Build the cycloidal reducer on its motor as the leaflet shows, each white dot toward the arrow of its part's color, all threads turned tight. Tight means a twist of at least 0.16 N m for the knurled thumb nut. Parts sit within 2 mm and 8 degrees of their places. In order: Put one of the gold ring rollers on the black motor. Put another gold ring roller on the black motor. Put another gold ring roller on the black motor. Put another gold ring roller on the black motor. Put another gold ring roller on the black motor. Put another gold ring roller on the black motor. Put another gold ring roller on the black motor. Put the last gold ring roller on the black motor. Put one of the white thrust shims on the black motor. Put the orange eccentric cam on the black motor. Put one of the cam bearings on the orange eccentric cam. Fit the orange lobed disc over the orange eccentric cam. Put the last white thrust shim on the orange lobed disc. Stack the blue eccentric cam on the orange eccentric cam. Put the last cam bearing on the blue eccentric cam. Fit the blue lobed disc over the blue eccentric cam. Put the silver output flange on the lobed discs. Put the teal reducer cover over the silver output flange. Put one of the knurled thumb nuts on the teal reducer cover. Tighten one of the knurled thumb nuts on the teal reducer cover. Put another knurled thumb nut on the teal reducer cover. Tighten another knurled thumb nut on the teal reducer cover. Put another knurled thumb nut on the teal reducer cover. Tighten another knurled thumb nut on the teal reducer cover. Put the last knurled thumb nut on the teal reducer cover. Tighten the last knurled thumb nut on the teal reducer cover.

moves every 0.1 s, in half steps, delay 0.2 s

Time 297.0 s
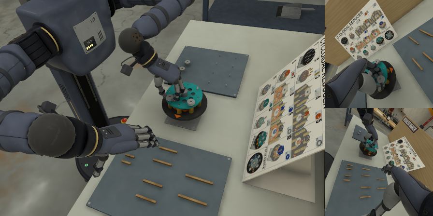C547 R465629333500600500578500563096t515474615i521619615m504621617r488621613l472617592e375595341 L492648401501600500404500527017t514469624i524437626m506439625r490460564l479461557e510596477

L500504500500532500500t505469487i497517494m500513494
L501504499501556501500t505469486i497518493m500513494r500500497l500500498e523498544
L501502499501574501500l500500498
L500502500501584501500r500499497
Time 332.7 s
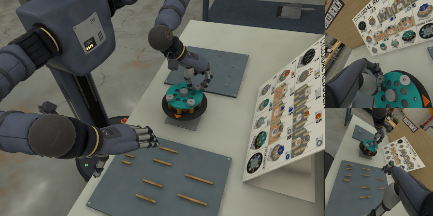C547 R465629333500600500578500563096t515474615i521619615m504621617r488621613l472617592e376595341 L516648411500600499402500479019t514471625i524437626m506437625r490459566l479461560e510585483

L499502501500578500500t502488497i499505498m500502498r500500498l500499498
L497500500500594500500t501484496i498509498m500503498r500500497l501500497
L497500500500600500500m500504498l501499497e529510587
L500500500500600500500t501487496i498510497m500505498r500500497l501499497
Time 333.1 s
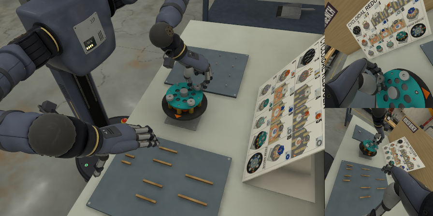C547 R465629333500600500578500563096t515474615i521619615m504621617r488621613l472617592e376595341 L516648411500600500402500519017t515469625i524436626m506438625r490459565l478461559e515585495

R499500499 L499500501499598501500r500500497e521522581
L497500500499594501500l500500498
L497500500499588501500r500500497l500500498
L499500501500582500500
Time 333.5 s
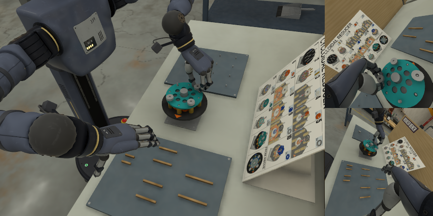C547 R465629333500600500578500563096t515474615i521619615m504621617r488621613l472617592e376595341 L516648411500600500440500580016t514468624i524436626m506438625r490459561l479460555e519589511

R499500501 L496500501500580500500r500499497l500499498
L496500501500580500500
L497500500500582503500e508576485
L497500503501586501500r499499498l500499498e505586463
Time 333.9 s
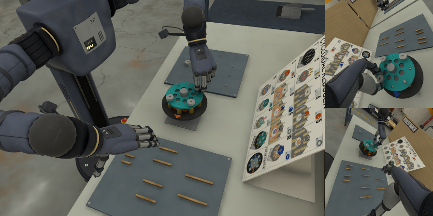C547 R465629333500600500578500563096t515474615i521619615m504621617r488621613l472617592e376595341 L516648411501600500496500600016t513468624i524437626m506438625r490459558l479459553e521597515

L497500503501592501500
L496500501501598501500t503488497
L494500502501588501500t501494499i500504499m500503499r500500501l500500501
R499498501 L496500504501568501500t501500500i500499500m500499500
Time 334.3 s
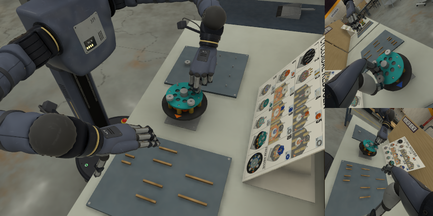C547 R465629333500600500578500563096t515474615i521619615m504621617r488621613l472617592e375594341 L516648411501600500557500582016t513468624i524437626m506438625r490458556l478458551e521610504

L496500504500530500500t500501500i500498500m500498500
L497500503500486500500t501502500i500496500m500497500e505492514
L498500504501444499500t501502499i500495500m500496500
L499498501501412499500t501502499
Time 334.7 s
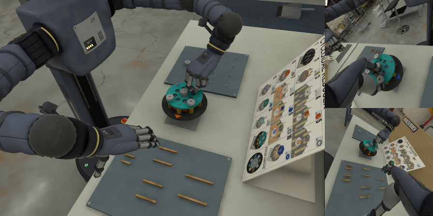C547 R465629333500600500578500563096t515474615i521619615m504621617r488621613l472617592e376595341 L516648411500600499583501556021t512471625i524436626m506436625r490458557l478458552e519611498

R500498500 L500498500500402500500t501502500m500499500l501501500e511468573
Re500498500 L500498500499408501500i500501500r500502503l501502503e506452558
L500498500497414500500i500501500r500503503l500501502
L499502501500418500500t501500500r500501506l501502503
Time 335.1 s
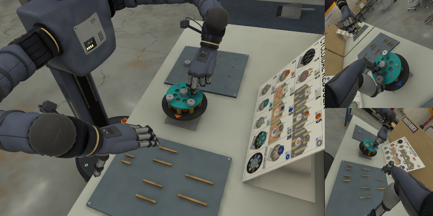C547 R465628333500600500578500563096t515474615i521619615m504621617r488621613l472617592e375594341 L516648411500600501535499594027t513474624i524431626m506433625r490458557l478459552e522604512

L500496500500418500500m500499500r500499504l500501504e494444508
L500500500500418500500r500499503
L500498500500414500500r500500502l500500503e490456471
L499500499500410500500r500500502
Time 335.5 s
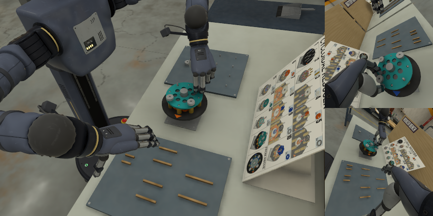C547 R465629333500600500578500563096t515474615i521619615m504621617r488621613l472617592e376595341 L516648411500600500475500597027t514474624i524432626m506433625r490460563l478461557e521594514

L499500499500402500500e484468434
L499500499500392500500
L500498500500388500500t501500500e472480405
L500500500501388499500t501499500i500502500r500500501l501500501
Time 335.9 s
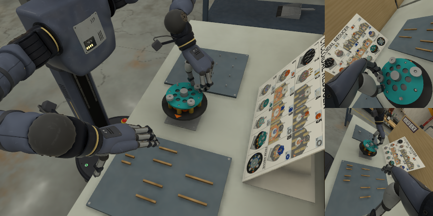C547 R465629333500600500578500563096t515474615i521619615m504621617r488621613l472617592e376595341 L516648411499600500419500559027t514474624i524432626m506432625r490460565l478461559e517588501

L500500500503402500500t501495500i500506500m500504500
L497500500503426500500i500506500
L499502501503456500500t500495500i500506500m500504500e483502459
L497502500500482500500t500501499i500501499m500504500
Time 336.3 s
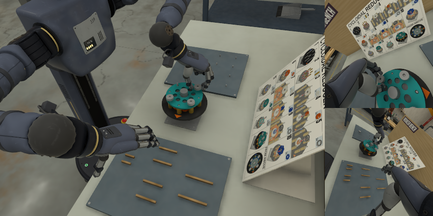C547 R465629333500600500578500563096t515474615i521619615m504621617r488621613l472617592e376595341 L516648411500600499401500488022t515472625i524436626m506434625r490460566l479461560e512587484

L499500501m500504500
Lt500498499i499504499m500499500
Lt501492499i499506499m500501499r500500499l500500499
L497500500501508501500t501487498i498509498m500503498r500500497l500500497
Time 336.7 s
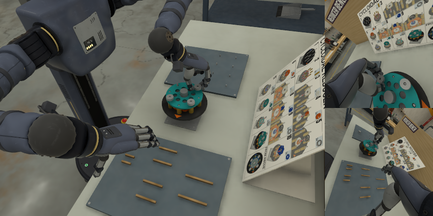C547 R465629333500600500578500563096t515474615i521619615m504621617r488621613l472617592e376595341 L516648411500600500403500475020t515472624i524436625m506438625r490460566l479461560e511587482

L499500501501522501500t501486497i498510498m500505498
L500500500500548500500i498510497m500505498r500500497l501500497
L501500501500576500500i498511497r500500497l501499497e525494564
L500500503500592500500r500500497
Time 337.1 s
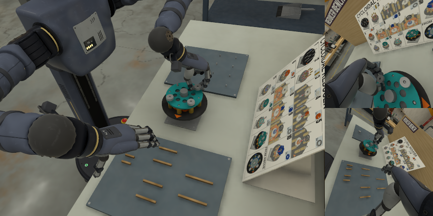C547 R465629333500600500578500563096t515474615i521619615m504621617r488621613l472617592e376595341 L516648411500600500401500486017t515469624i524437626m506438625r490460563l479461557e512587486

L499500501500598500500t501489497i498509497r500500497l500500498
L499502501499600501500t501488496r500500497l500500498e525516585
L499500501499598501500i498510496l500500498
L497500503499594501500i499510497r500499498l500499498
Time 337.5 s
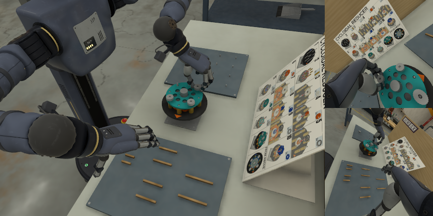C547 R465629333500600500578500563096t515474615i521619615m504621617r488621613l472617592e376595341 L516648411500600501414500552017t514469624i524437626m506438625r490460560l479460554e518588503

L499500501499588501500e508518551
L499500501499584501500
R499498501 L497500503500580500500t502489497r499499499l500499499
L497500500501580501500
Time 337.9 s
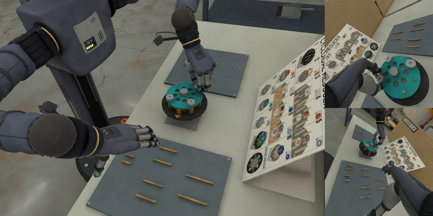C547 R465629333500600500578500563096t515474615i521619615m504621617r488621613l472617592e376595341 L516648411500600500466500594016t514468624i525437626m506437625r490459558l479459552e520593514

L497500500500582503500e508570485
L497500503500586503500t503489497r500499499
L497500503500592500500
L497500503500596500500
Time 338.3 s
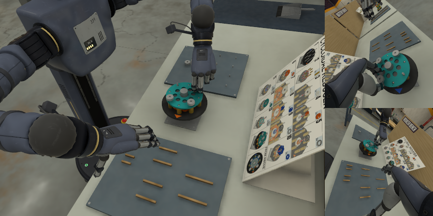C547 R465629333500600500578500563096t515474615i521619615m504621617r488621613l472617592e376595341 L516648411500600500525500597016t513469624i525438626m506437625r490458557l478459551e522605512

L497500503501588501500t502494499i499505499m500503499
L497500503501572501500t500499500i500499500m500499500
Lt500501500i500498500m500498500
L496500504501490501500t500502500i500497500m500497500
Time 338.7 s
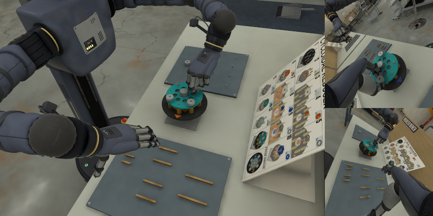C547 R465629333500600500578500563096t515474615i521619615m504621617r488621613l472617592e376595341 L516648411500600500579500562017t513470624i525438626m506437625r490458556l478459551e519610498

L498500504501446499500t500503500i500496500m500496500e512490553
R499498501 L500500503501414499500
L500498500500402500500i500497500m500499500r500501501l500500501e511462576
L499498499499406501500t501500500r500501502l501502502
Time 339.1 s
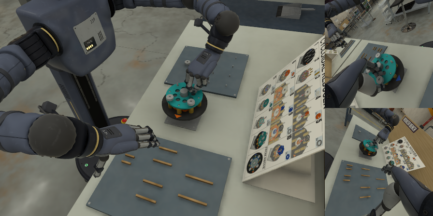C547 R465629333500600500578500563096t515474615i521619615m504621617r488621613l472617592e376595341 L516648411500600500568499574024t513473624i525434626m506433625r490458556l478459551e521608506

L499498499497414500500i499498500l501502503
L500500500499418499500t502500500i499500500r500501505l500501505e495446521
R501500501 L500498500500418500500
L500498500500418500500l500501503e489444491
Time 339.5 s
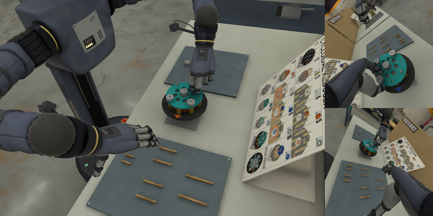C547 R465629333500600500578500563096t515474615i521619615m504621617r488621613l472617592e375594341 L515648411500600500507500600026t514473624i524432626m506433625r490459558l479460553e521598515

L500498500500414500500r500500502l501501503
L499500501500410500500r500500502
L500500500500402500500r500500502e484468437
L501500499500394500500r500500502
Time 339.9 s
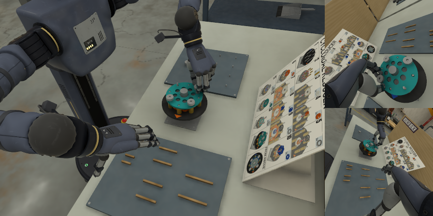C547 R465629333500600500578500563096t515474615i521619615m504621617r488621613l472617592e376595341 L516648411500600500447500585026t515473624i524432626m506433625r490460563l479461558e519589510

L499500499500390500500r500500502e472478405
L499500499500388500500
L500500500503400500500t500495500i500507499m500504500l500500501
L497502500503422500500e471504432
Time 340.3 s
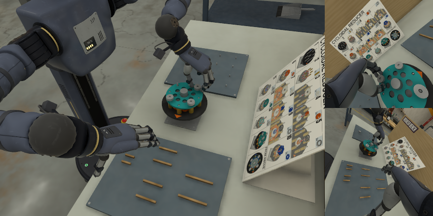C547 R465629333500600500578500563096t515474615i521619615m504621617r488621613l472617592e376595341 L516648411500600499403500524026t515473624i524432626m506433625r490460565l479461559e514584492

R500500500 L497502500503460500500t500495500i500506500m500504501
L499500501501500501500t501501500i499500500m500504500
L499500501501538501500m500505500
L499502501500572500500t501494499i499504499m500502499l500499499
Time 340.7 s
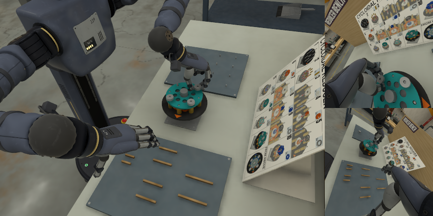C547 R465629333500600500578500563096t515474615i521619615m504621617r488621613l472617592e376595341 L516648411500600500402500480019t514471625i525437626m506437626r490460566l479461560e510585484

L499502501500592500500t501488497i499507498m500503498r500500497l500499498e529498578
L497500500499600501500t501487497i499508498m500503498l501500497
L497500500500600500500t501488497i499509498m500505498r500500497l501499497
L497500500500598500500t501488496i499510497r500500497e521520578
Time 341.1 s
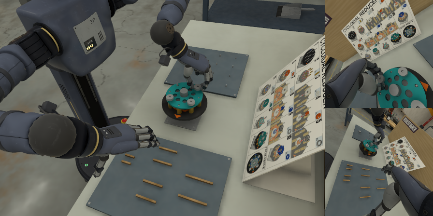C547 R465629333500600500578500563096t515474615i521619615m504621617r488621613l472617592e376595341 L516648411500600500406500533017t515469624i524436626m506439625r490460564l478461558e516585498

L497500500499594501500r500500497l501500498
L497500500499590501500t502488497r500500497l500500498
L496500501499584501500
L496500501500580503500t504488497r500499497l500500498
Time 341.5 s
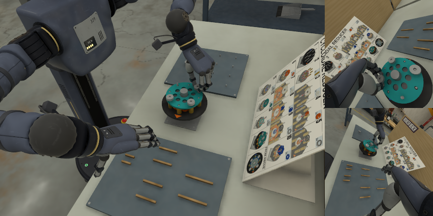C547 R465629333500600500578500563096t515474615i521619615m504621617r488621613l472617592e376595341 L516648411500600500450500587016t514468624i524437626m506438625r490460561l479460555e520590513

R499498501 L496500501501580501500
L496500501501582501500m500506497r500499498l500499498e508572488
L496500501501586501500e505584469
L494500502500590503500r499499499
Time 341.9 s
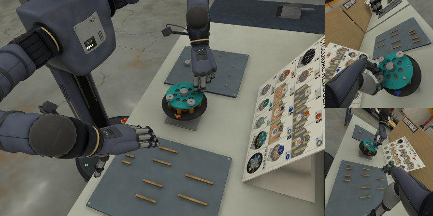C547 R465629333500600500578500563096t515474615i521619615m504621617r488621613l472617592e376595341 L516648411501600500516500599016t514468624i524437626m506438625r490459558l479460553e522601514

L494500502501596501500
L494500502501590501500t502493498i499505499m500503499r500500499
L494498505503574503500t500499500i500501500m500501500r501500500
L494498505503540503500t500501500i500498500m500498500
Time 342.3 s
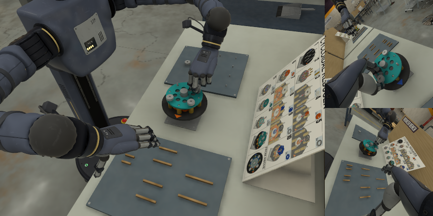C547 R465629333500600500578500563096t515474615i521619615m504621617r488621613l472617592e376595341 L516648411501600499568500573016t515469624i524437626m506439625r490458557l478459552e520611501

L496500504501494501500t500502500i500497500m500497500
L497500505501452501500t501503500i500496500m500496500e511492546
L498500504501418501500i500496500m500496500
L499498501500404500500t501502500e511464576
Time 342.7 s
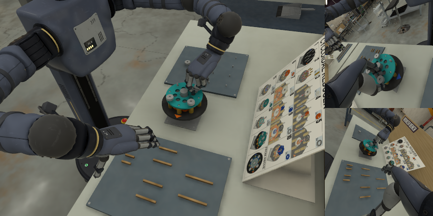C547 R465629333500600500578500563096t515474615i521619615m504621617r488621613l472617592e376595341 L516648411500600499578500562022t513472625i524434626m506436625r491458557l478459552e520611501

L497500500500406500500m500499500
L497498500500412500500r499501502l500501502
L499498499499418501500
L501498501499420501500i500501500r500502503l500501504e495446510
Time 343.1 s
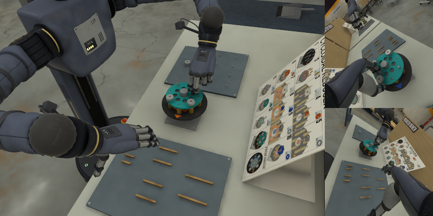C547 R465629333500600500578500563096t515474615i521619615m504621617r488621613l472617592e376596341 L516648411501600501523499597027t515474625i524431626m506433625r491458557l478459552e522603514

L501500501499418501500r500502503l500501504
L499500501500414500500r500500505l501501504e490452474
L497502500501410501500i499501500
L500498497500404500500r500499503l501500502
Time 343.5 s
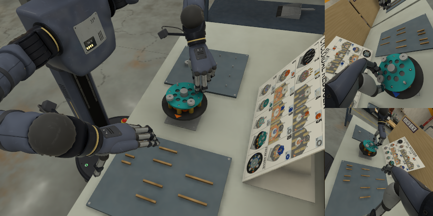C547 R465629333500600500578500563096t515474615i521619615m504621617r488621613l472617592e376595341 L516648412500600500464500593027t515474625i524432626m506433625r490461561l478461556e520592513

L501500499501394499500r500500502l500500501e481474418
L500500500501388499500l500500501
L499498499501386499500r500500501e466484399
L499500499503398500500t500494499i500507499m500504500
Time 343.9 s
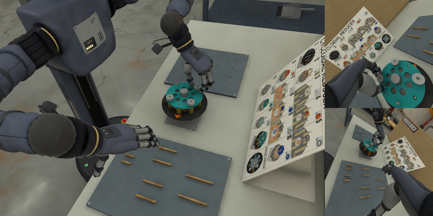C547 R465629333500600500578500563096t515474615i521619615m504621617r488621613l472617592e376595341 L516648411500600500411500545027t515474625i523433626m506433625r490460565l479461559e516587497

L499500501503422500500
L497500500501450501500t500494500i500506500m500504500
L499500501501476501500t501501500i500499500m500505500
Lt502498499i500502499m500501499
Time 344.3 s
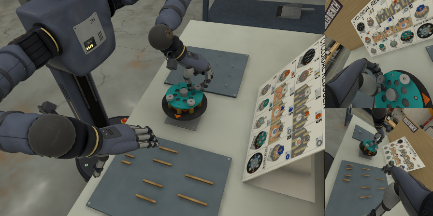C547 R465629333500600500578500563096t515474615i521619615m504621617r488621613l472617592e376595341 L516648411500600500402500481020t514471624i524437625m506436625r490460566l479461559e511588483

Lt502493498i499504499m500502499r500500499l500500499
Lt501488497i499507498m500503498r500500497l501500497
hold
L499500501500502500500i499508498m500505498r500500497l501499497
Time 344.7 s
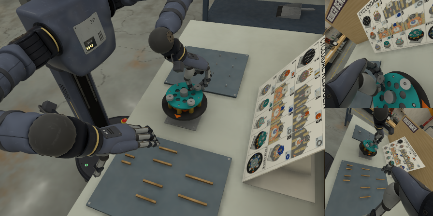C547 R465629333500600500578500563096t515474615i521619615m504621617r488621613l472617592e376595341 L516648411500600500403500475018t515470624i524437626m506437625r490460564l479461558e511588482

L500500503500512500500r500500497l501500497
L500500503500528500500t501489497i498508498l500500498
L500500500500556500500r500500497l500500498e517488546
L500500500500582500500t500488497l500500498
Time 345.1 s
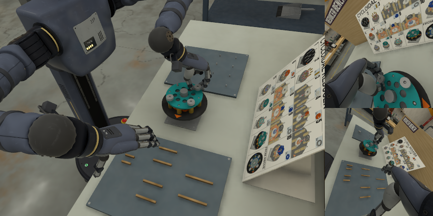C547 R465629333500600500578500563096t515474615i521619615m504621617r488621613l472617592e376595341 L516648411500600500401500489017t515469624i524437626m506438625r491460560l479461554e512588484

L500500503500596500500t500490498i499507498m500504499r500499497l500499498
L499500501499600501500t500492498m500503499l500499498e527510588
L497500500499600501500t501491498m500504499
L499500501499598501500t501489497i498508497m500505498r499499499l500499499
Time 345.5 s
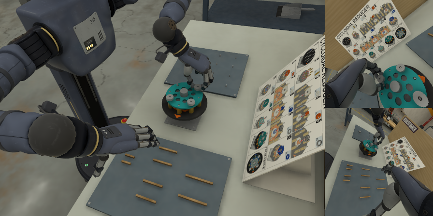C547 R465629333500600500578500563096t515474615i521619615m504621617r488621613l472617592e376595341 L516648411500600501413500548017t514469624i524437626m506437625r491459557l479460552e517587500

L499500501499592501500e513524563
L499500501499586501500r499498499l500499499e507512547
L499500501500582500500
L497500503500580500500i499509498
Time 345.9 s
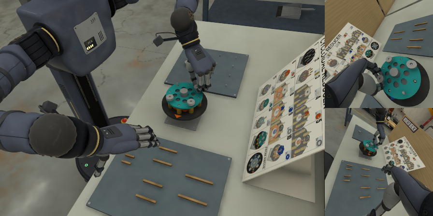C547 R465629333500600500578500563096t515474615i521619615m504621617r488621613l472617592e376595341 L516648411500600500463500593017t514469624i524437625m506437625r490458556l478459551e520591513

L497500500499580501500e508556500
L497500500500584503500e507576481
L497500503500588503500
L497500503501592501500
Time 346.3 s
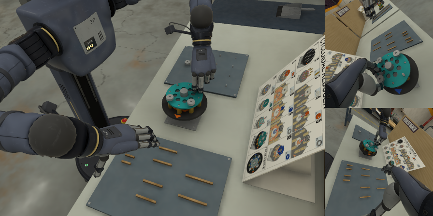C547 R465629333500600500578500563096t515474615i521619615m504621617r488621613l472617592e376595341 L516648411500600500530500595017t513469624i524438626m506437625r490457556l478458551e522602513

L497500503501596501500t503491497i498507498
L497500503500584500500t501496499i499503499m500502499
L497500503500564500500t501500500i500499500m500499500
L497498503500520500500t500501500i501497500m500498500e496494480
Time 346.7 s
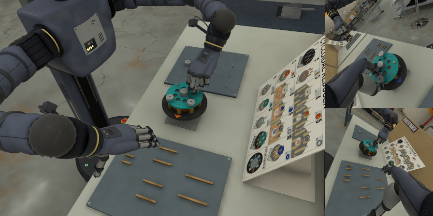C547 R465629333500600500578500563096t515474615i521619615m504621617r488621613l472617592e376596341 L516648411500600500577500564018t512470624i524438626m506437625r490457556l478458551e520610500

L497500503501476501500t500502500i500496500m500497500
L498500504501436499500t501502500i500496500m500496500
R499500501 L500502503501408499500
L500498500500402500500i500498500m500499500r500501502l500501501e508456573
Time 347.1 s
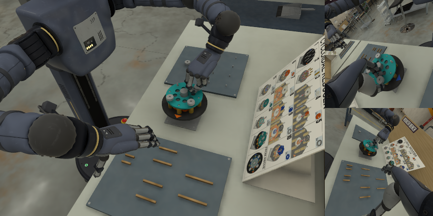C547 R465629333500600500578500563096t515474615i521619615m504621617r488621613l472617592e376595341 L515648411500600500570500571024t512472624i524434626m506434625r490457556l478458551e520610503

L499498499497410500500t501500500r500500503l500501504
L500498500499416499500t501500500r500500504l500501503
R501498501 L500498500500418500500t502500500r500501502l501502503
R501500501 L500498500499418501500i500501500r500503504l501501504e493444501
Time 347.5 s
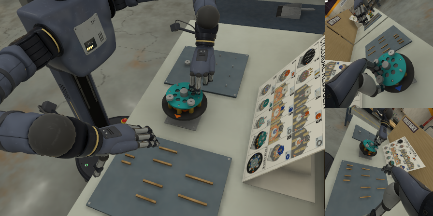C547 R465629333500600500578500563096t515474615i521619615m504621617r488621613l472617592e376596341 L516648411500600501502499600026t513473624i524432626m506433625r490458559l478460554e521600514

L500498500499418501500r500502504l501501504
L500498500500414500500r500501503l500500504e488452465
L499502499500408500500r500500502l500500502
L499500499500400500500r500500502
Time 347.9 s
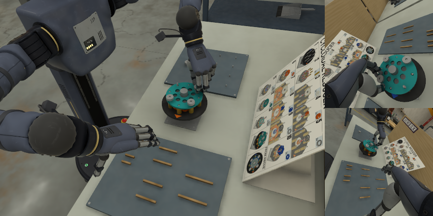C547 R465629333500600500578500563096t515474615i521619615m504621617r488621613l472617592e376595341 L516648412500600500451500587026t515473624i524433626m506432625r490460563l479461558e520590512

L500500500500392500500e475474412
L501498499501386499500
L500498500503388500500t500498500i499504500m500502500l501500501e464490396
L497500500503406500500t500495500i499506500m500504500
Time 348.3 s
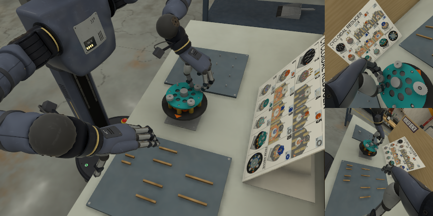C547 R465629333500600500578500563096t515474615i521619615m504621617r488621613l472617592e376595341 L516648411500600499404500528026t515473624i524433626m506433625r490460565l478461559e515584495

L499500501503432500500i500506500m500504500
L499502501501462501500t500498500i500501499m500505500
Lt501501500m500505500
L499500501t501499499i499502499m500502500
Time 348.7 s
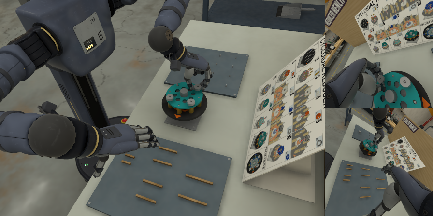C547 R465629333500600500578500563096t515474615i521619615m504621617r488621613l472617592e376595341 L516648411500600500403500476019t514471625i524437626m506437625r490460566l479461560e510585483

Lt501493498i499505499m500500499l500500499
R499500499 Lt501488497i499507499m500502498r500499498l500500497
Lt502486496i499509498m500505497r500500497
L499500499500498500500t502487497m500505498r500500497l501500497
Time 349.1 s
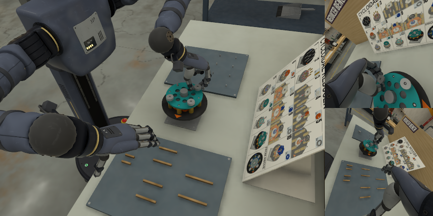C547 R465629333500600500578500563096t515474615i521619615m504621617r488621613l472617592e376595341 L516648411500600500403500475017t514469624i524437626m506438625r490460564l479461558e510585482

Lr500500497l501499497
L499500499500500500500r500500497
Lr500500497l500500498
Lr500499497l500500498
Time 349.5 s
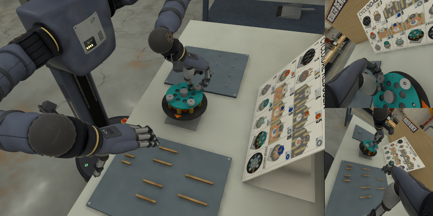C547 R465629333500600500578500563096t515474615i521619615m504621617r488621613l472617592e376595341 L516648411500600500403500475017t513469624i524437626m506438625r490460561l479460555e510586482

hold
L499502499500506500500t503482494i498512496m500508497r500499498l500499498
L499504499500518500500t505472489i497517494m499513494r500499499
L499504499500538500500t505470487i497518493m499514493r500499499l500499499
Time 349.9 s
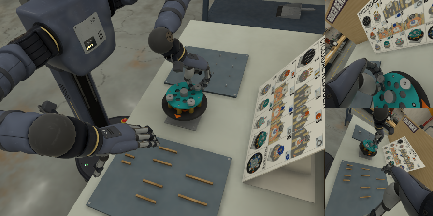C547 R465629333500600500578500563096t515474615i521619615m504621617r488621613l472617592e376595341 L515648411500600500403500476016t513468624i524437626m506438625r490459558l479460553e510585482

L499504499500566500500t505470487i497519493r500499499l500499499e521492554
R500500500 L499504499500588500500m500513494
L499504499501598501500r499499499e529504584
L497504497500600503500
